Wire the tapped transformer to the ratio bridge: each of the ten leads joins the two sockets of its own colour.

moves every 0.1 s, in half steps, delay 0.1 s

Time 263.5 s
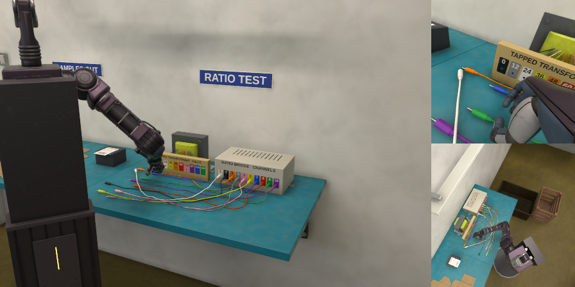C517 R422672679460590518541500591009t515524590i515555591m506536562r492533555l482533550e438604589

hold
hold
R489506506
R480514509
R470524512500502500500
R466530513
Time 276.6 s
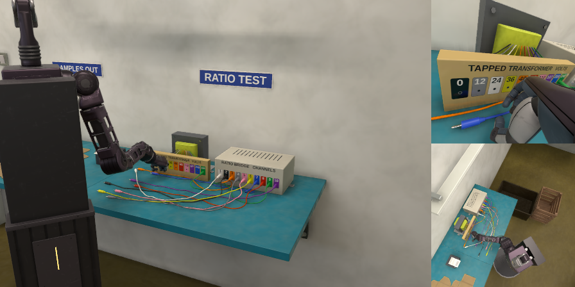C517 R432672691489590543592493539009t514524590i514555591m505536562r492534555l483533550e402627596

hold
R499498498
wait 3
R495510510
R492520520
R488530527
R487536525
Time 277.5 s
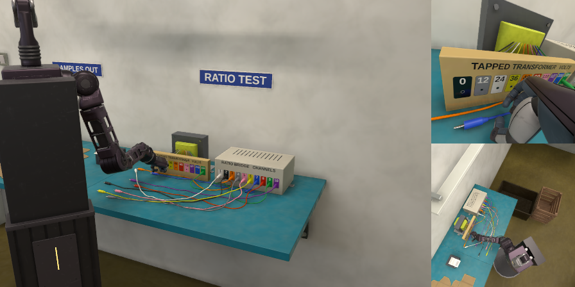C517 R431674693489590543592493539009t514524590i514555591m505536562r492534555l483533550e402627598

R490534516500496500500
R491528505498490501500
R490516495499480503500
R487508492499470504500
R484502490497464505500
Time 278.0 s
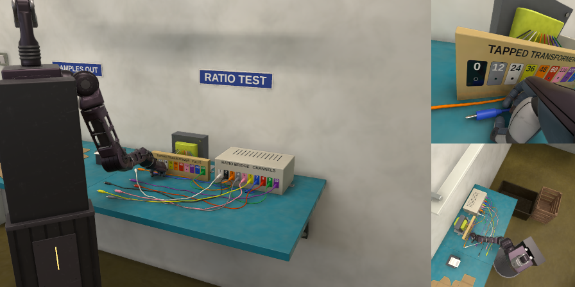C517 R428681695483590540587495549009t514524590i514555591m505536562r492534555l483533550e404626601

R482500491497462505500
R482500491496462506500
R483500493497462505500
R485504494497468503500
R491508497497476503500
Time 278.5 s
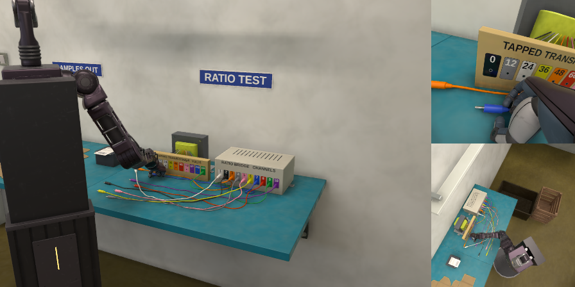C517 R424682693469590531568499573009t514524590i514555591m505536562r492534555l483533550e420619599

R495506497498486501500
R497504499
hold
Rr499500500
Rt500499501
R496504501498494501500t500504501i501495501
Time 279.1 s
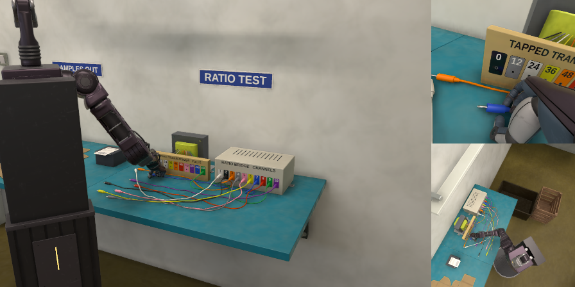C517 R424682693466590528563500577008t515525590i515555591m505536562r492534555l482533550e423617600

R496504501498482501500
R497502503500472500500i500501500
R499502504500466500500
R499500504500466500500i499503500
R499498504500470500500t499497500i500499500
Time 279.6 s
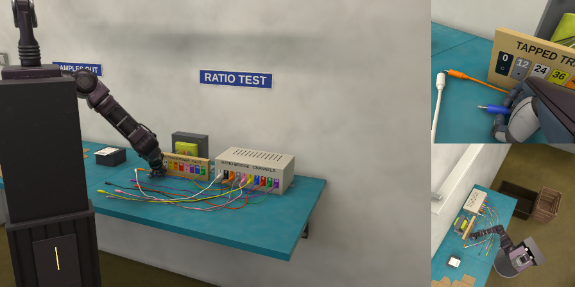C517 R424682693461590520545500589005t516528591i515555591m505536562r491534555l482533550e434608607

R503492503500480500500t499501498i500495498m500500499r500500499l500500499
R504482501498492501500t499505497i501492497m500500497r500500497l500500498
R506470494496506501500t501508496i502491496
R509462489497520503500t501507497m500500497l501500498
R520464483497530503500t500500502i500499503m500500503r500500502l500500501
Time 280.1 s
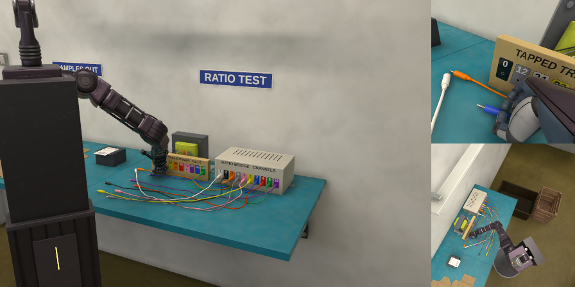C517 R425677693459590517542502591000t515534587i516545588m505536559r491534553l482533548e439602607

R529470480497536503500i499500504l500500502
R527480481496532501500t499500503i499499503
Rt499503501i500496500
R503498497500506500500t500504501
Rt500501499i500499499
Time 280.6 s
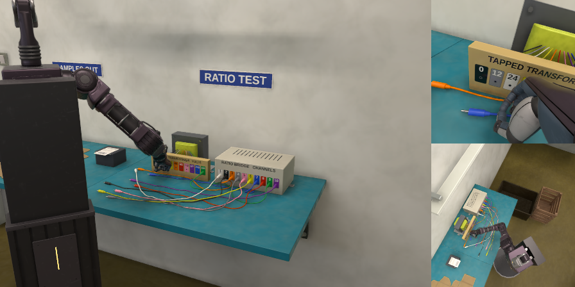C517 R430673689462590523559505580000t514534591i516544592m505536562r491534555l482533550e436607598

Rt501504498i501496498m500500498r500500499l500500499
R494500502500498500500t500502498i500497498r500500498
R485506507501488497500t500498500i500501500m500500499r500500499
R476512516503478497500t500493500i499508500m500500501r500500501
R468518523505470496500t500490501i499511500m500500502l501500501
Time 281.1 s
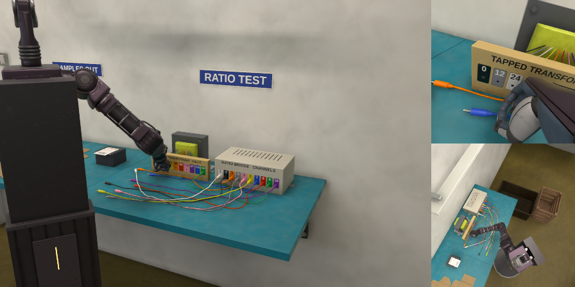C517 R428674691461590521553503584000t514532590i516546591m505536561r491534554l482533549e437606601

R468522523505468496500i499509500
R474528517503476497500t500495500
R486530509501486497500
R492528502
R496522499
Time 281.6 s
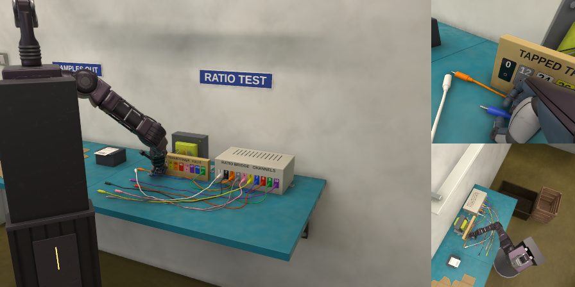C517 R424681694460590517539500592009t514524590i515555591m505536562r491534555l482533550e437603611

hold
hold
hold
R497504499t500504501i500496501
hold
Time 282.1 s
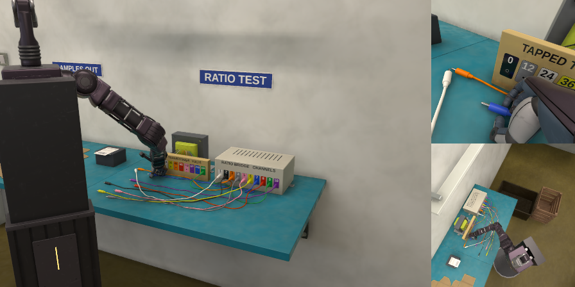C517 R424682694460590517539500592009t515524590i515555591m505536562r491534555l482533550e437604612

Ri500495500
R497506497500498500500t499503500i500495500
Ri500495500
R497504499t499502500i500495500
Rt499500499i500498499
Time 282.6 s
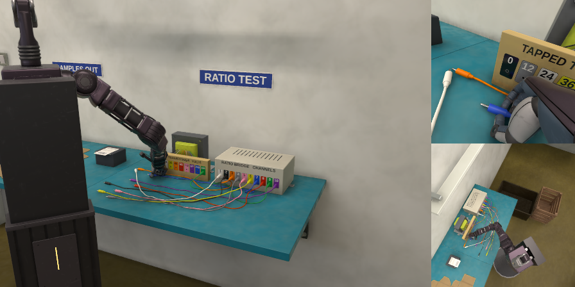C517 R424682694459590517538499593003t515527591i515549592m505536562r491534555l482533550e437603612

Rt500504497i501496497m500500498r500500498l500500498
Rt500507496i501493495m500500497
Rt500508496r500500497l501500498
Rt500508497i501492497m500500497l501500498
R497500499r500500498
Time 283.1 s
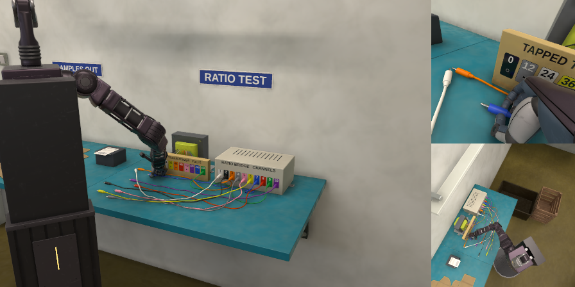C517 R424682694459590517538500593001t515528589i516547590m505536559r491534552l483533548e437603612

Rm500500497r500500498l500500498
R497498499t500509497r500500498l500500498
R497496499498502501500
R497486499498504501500t500508497m500500497r500500498l500501498
R503476495498510501500t500505498i501495498r500501498
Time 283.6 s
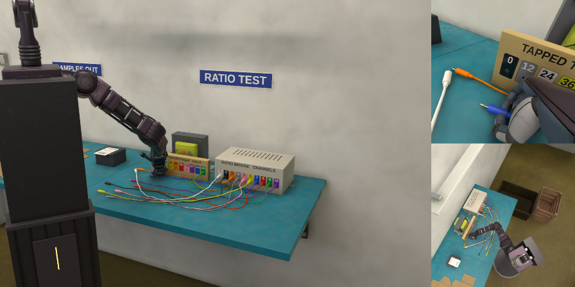C517 R424681694459590517539501592001t515528590i515547591m505536556r492533550l482533545e437603611

R510466491499520503500t501503499i501496499
R518464486497528503500i501496498m500501499r500501499l500501499
R527466481497534503500m500501500r500501499
R532474477497536503500t500504498
R535484472497538503500t500505498r500501500
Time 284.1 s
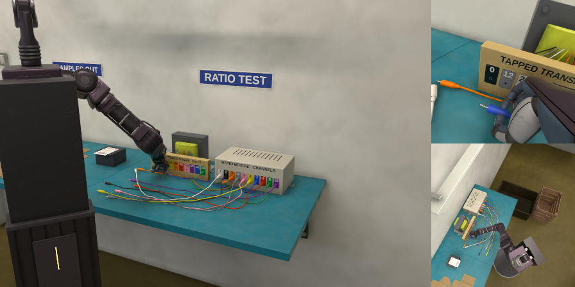C517 R429674691462589523558504581002t515527590i516547592m505537554r492535548l482535543e435608599

R536490469499538503500r500501500
R539494464498538501500t500504498
R539496464500538500500t500505498
R538496467502538499500m500500499
R538496467504538499500
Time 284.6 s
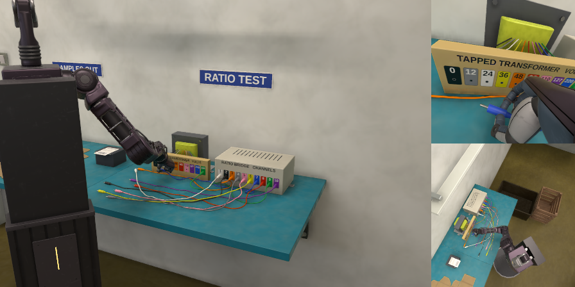C517 R439672683470589534581505559002t515527590i516547591m505537554r492536548l482535543e427615589

R538496467503538497500t500504498
R537496465503538495500
R535496465502538493500t500505498m500500501
R537496465504538492500t500504498
R538496467503540491500e458520495
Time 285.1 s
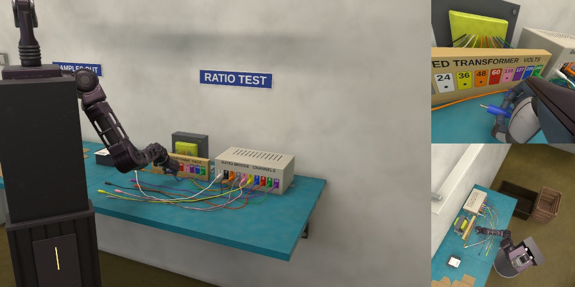C517 R449671675485589544595501530002t515527590i516547591m505537554r492536548l482535543e416621584

R536496469503538491500t501504498e458518501
R535496472503538489500t501505498i501495498e456520508
R536498474502538487500t501504498i501496498e457520516
R537498478501538485500t500505498
R537500486499538485500t500506498i500495497m500500499
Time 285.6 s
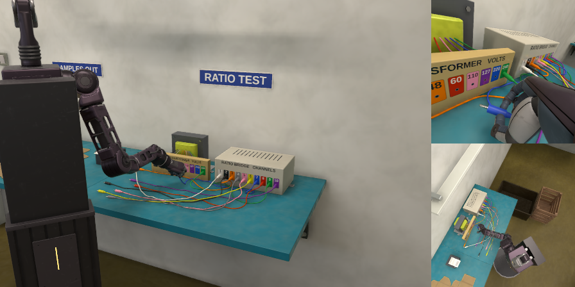C517 R458670669506588547600493502002t515527590i516547592m505537554r492536548l482535543e408624584

R536502495499538485500t500507497i500494496r500500499
R536502501497538484500t501508497i501493496
R538504507497536484500t501509496
R538504513498534486500i502492496
R535504516499532492500t501508496i501493496
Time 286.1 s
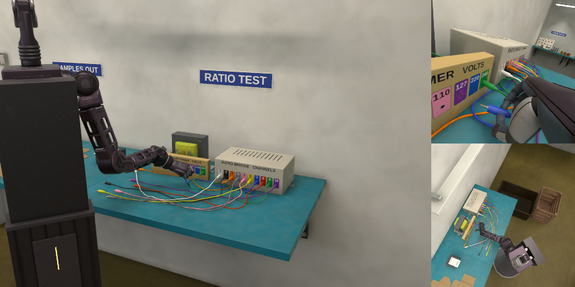C517 R469671668530586540594481472002t515528590i516547591m505537553r492536547l482535543e401627596

R526502515498526494500
R514502510t501505498i500495498l500501499
R503500503499506498500t501504499i501497499
Rl501500500
Rm500500501r500500501
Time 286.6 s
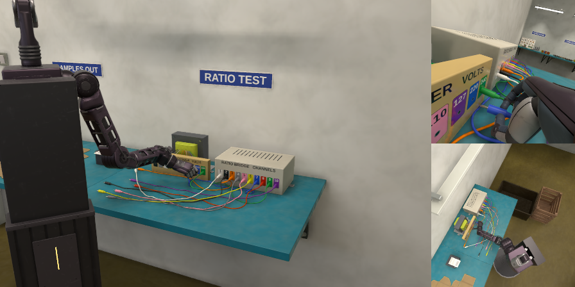C517 R474672670539585535588477458002t515527590i516547592m505537553r492536547l482535542e401626608

Ri500496498l500499501
R502498506500504500500
R508496512500510500500
R509496516500510500500
R506498513
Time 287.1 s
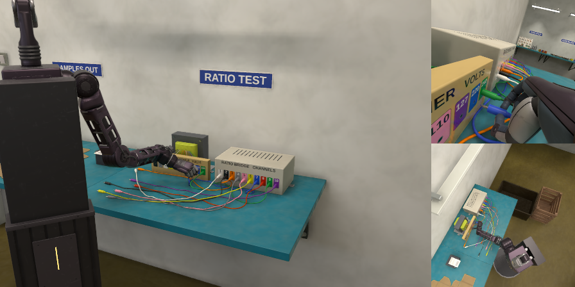C517 R475671672540585533586477454002t515527591i515547592m505537554r492536548l481534543e402625612

R503500510
R502498508
R502498508
R502498506
R501498504
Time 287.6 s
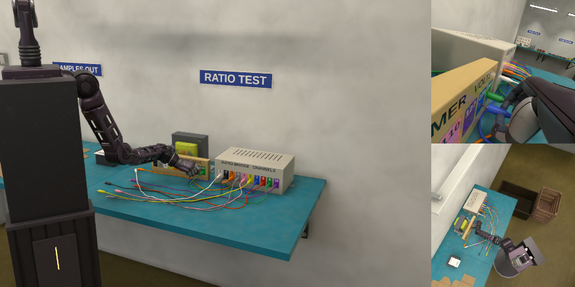C517 R476672674540586533586477454002t515527591i515547592m505537554r492536548l481534543e403624614

hold
hold
R497498503
R497498505t500508496i501492496m500500501l501500501
R498500507t501513494i503488493
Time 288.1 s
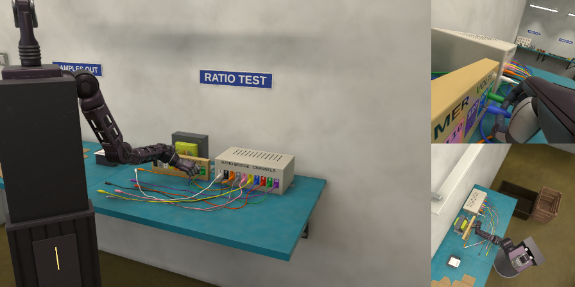C517 R476671675540586533586477454002t515528590i515547592m505537554r492536548l482534544e403624615

R500500506t501513493m500500499l500501500
R500498506t502516492i503486491
R501498508t502518490i504483489r499500499l500500499
R502498512t503520487i504481486
R502500514t503522485i505479484
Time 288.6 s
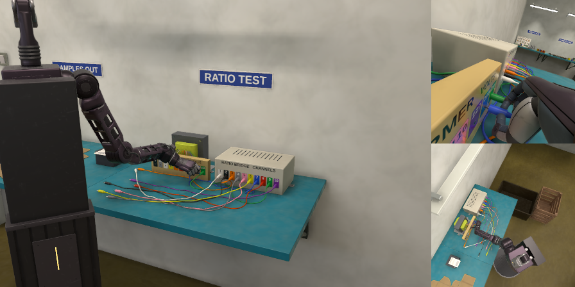C517 R477671676540586532586477454001t514529590i515547592m506537553r491536547l482535543e404623617

R502498514t504525483i506477481m500501500
R502498514t505525482i506476480
R505498515
R507498517t505525481
R506498519
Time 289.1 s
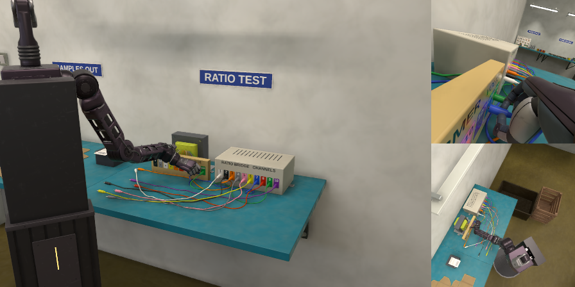C517 R477672677540586532586477453001t513529590i515547592m506538553r491536547l482535543e404623618

R504498518
R502498520
R502498520
R502496518
hold
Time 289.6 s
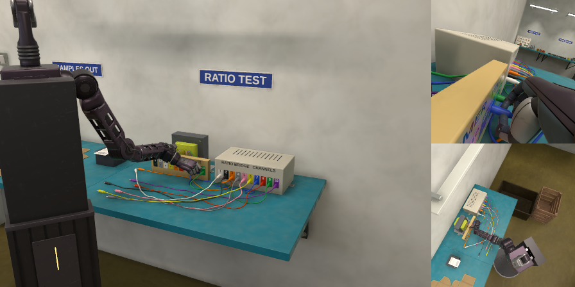C517 R478672678540586532585477453000t511531590i515548592m506538553r491536547l482535543e405622620

R505496515
R504496513t508524482i507475478
R504496511
R501496508
hold
hold
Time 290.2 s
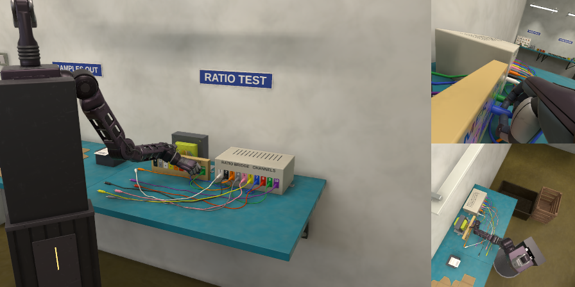C517 R478672678540586532585477453000t511531590i515548592m506538553r491536547l482535543e405622620

hold
Rt508522484i506477481
Rt506512493i503487491m500499504r501499502l500500502
Rt504499500i500501498m500500505r501499506l501498506
Rt503494502i499507500m500498507r500499507l500499504
Rt503493502i499508500m500500503r500499505
Rt502494501i499507500m500500502l500500501
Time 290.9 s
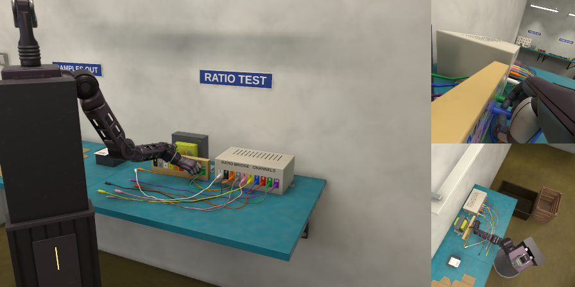C517 R478671680540585533586477454005t514527591i515552592m506537559r492534553l482533548e405622620

Rt501498500i500502500m500500503r500500502
Rt500500499r500500501l501499502
R496490495i500499500l500500501
R495476491501500502500i500499500l500500501
R487460485502494506500
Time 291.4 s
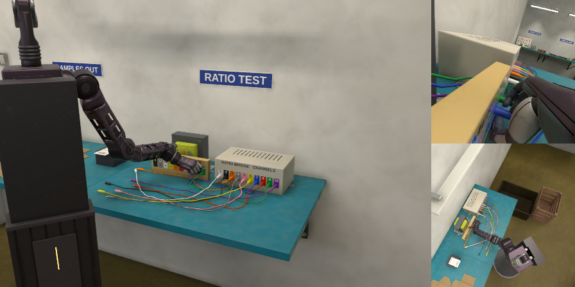C517 R478670679540586533586477454010t515523590i514555592m506536562r492534555l482533549e404622619

R474450483502486512500e490518449
R463452483501476516500
R458464488499468517500
R458478493497464516500
R456486495495462512500
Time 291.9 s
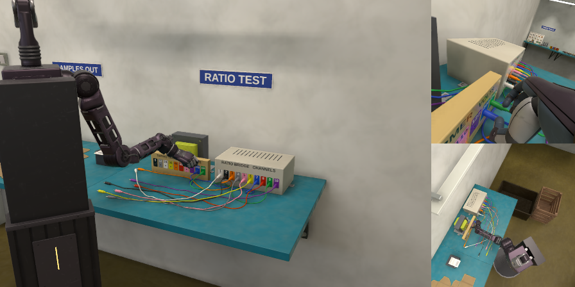C517 R471661676527589538593486466010t515523590i515555592m506536563r492534555l482533550e402626609

R456488495495462512500
R454490496495462512500
R454490496495462510500
R452492495494460508500
R452494495496460508500
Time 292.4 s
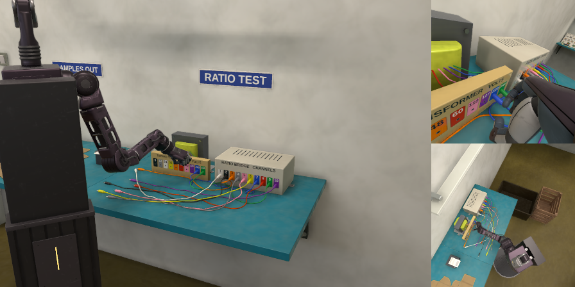C517 R459658675504592539600496501010t515523590i515555592m506536563r492534555l482533550e405626595

R453496496496460508500e528488455
R453496496498460507500
R453496496498460507500
R453498496497460505500
R451500497497460503500
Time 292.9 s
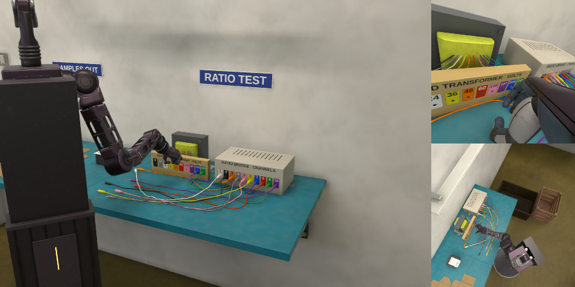C517 R447658674486593534594502533010t515523590i515555592m506536563r492534555l482533550e411623585

R451500497499460503500
R451500497499460503500
R451502497499458503500
R451506497501458502500
R453510496503460501500
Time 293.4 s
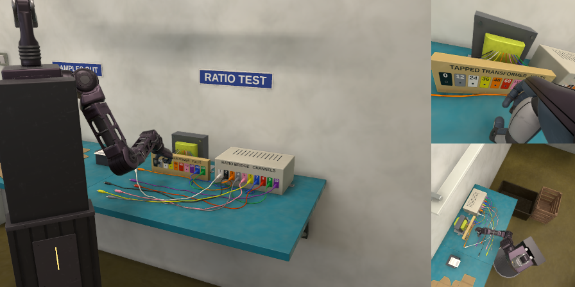C517 R435658673474593526577504563010t515523590i515555592m506536563r492534555l482533550e417619579

R451516497503460501500
R451522497503460501500
R451528497504460501500
R451536497507460502500
R451544497509460503500
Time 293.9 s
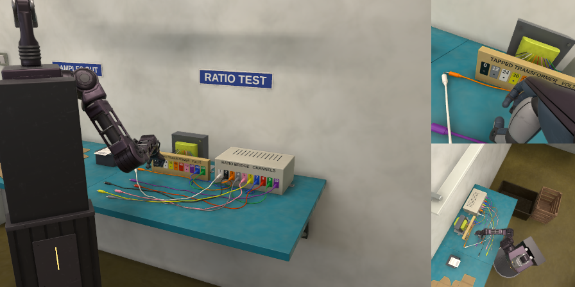C517 R424663672466592518552502585010t515523590i515555592m506536563r492534555l482533550e424615577

R455546498508464506500
R463540497504472507500e541476522
R477528499502480506500
R487514500
hold
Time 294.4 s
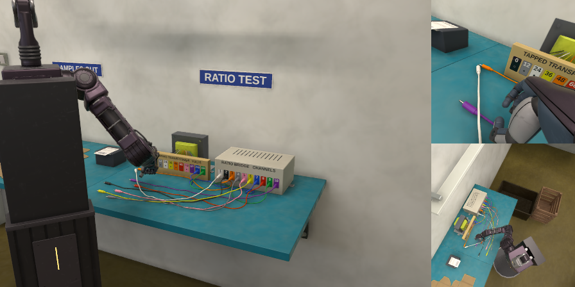C517 R415672671458590513530500595010t515523590i515555592m506536563r492534555l482533550e431610580

hold
hold
hold
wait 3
R496500501
hold
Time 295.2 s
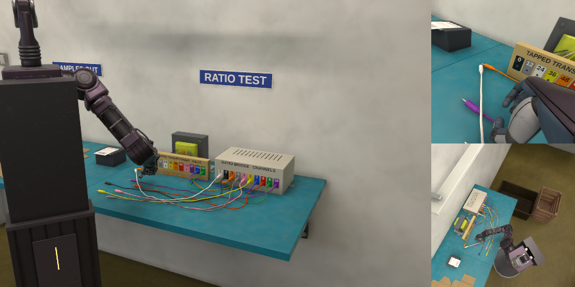C517 R415672671458590513529500596010t515523590i515555592m506536563r492534555l482533550e431610580

hold
hold
R504514499
R508528498
R506540500
R501540502499502498500
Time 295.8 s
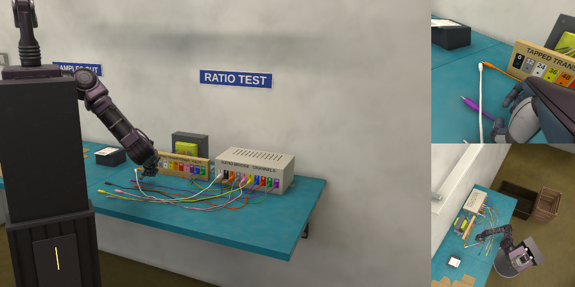C517 R416676671458590513529500596010t515523590i515555592m506536563r492534555l482533550e431610582

R487530506499508498500
R473518509500514500500
R462508512500518500500
R458502514500518500500
R459500515499516498500
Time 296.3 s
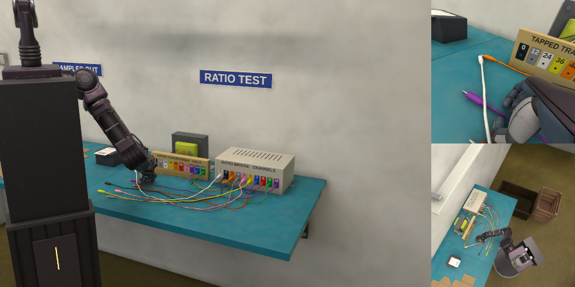C517 R411682673459590517538500593010t515523590i515555592m506536563r492534555l482533550e419619581

R461500517499512498500
R469504514500508500500
R477508512500506500500
R485506507
hold
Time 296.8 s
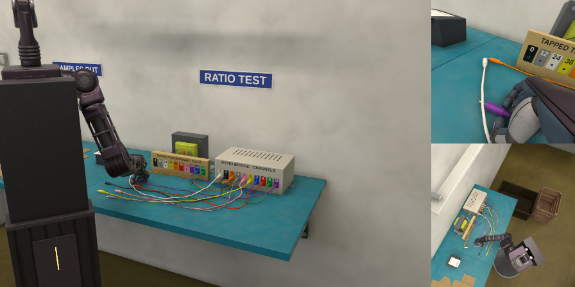C517 R404682676461590520546500589009t514524590i515554591m506536563r492534555l482533550e409624582

Rt500500501
hold
hold
Rt500504501i500496501
hold
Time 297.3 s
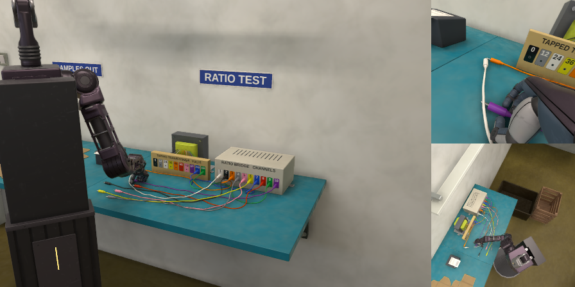C517 R404682676461590520546500589008t514525590i515554591m506536563r492534555l482533550e408624582

Ri501495500
Rt500503500i500495500
Ri500495500
R498506501i500500499
Rt500501499i500497498m500500499
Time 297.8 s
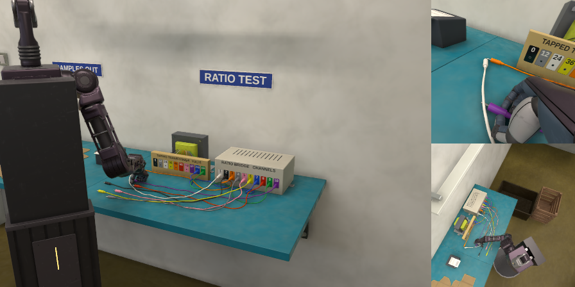C517 R404682676461590520546500589003t515527590i515549592m506536563r492534555l482533550e408624582

Rt500504498i501494497m500500497r500500498l501500498
Rt501507497i502491496
Rm500500497r500500497
R498500501t501509497i502492496m500500497l500500498
Ri501492496r500500498
